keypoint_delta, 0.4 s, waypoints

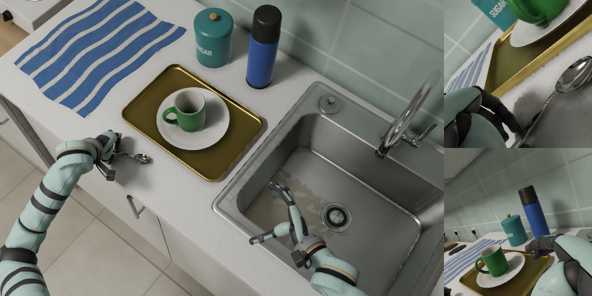R 92 894 327, -87 38 31, 32 -3 95, 81, tips 13 -24 96, 17 103 96, 4 103 98. L -269 1090 564, 3 100 8, -31 8 -95, 8, tips 15 -24 89, 15 -52 90, 6 -36 61. Camera 1088, 1 88 47, 100 -2 0

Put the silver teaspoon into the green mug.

R500500500t500500500i500500500m500500500 L500500500503499508498500492t500495501i500506501m500500501
